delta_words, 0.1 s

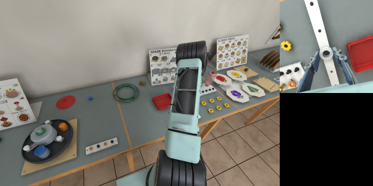R 346 681 614, 0 100 0, -95 0 -30, 45. Base. Camera 727, 0 71 70, 100 0 0

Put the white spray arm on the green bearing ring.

R left 28 up 37 near 12 cw 5 close 10 B500500500
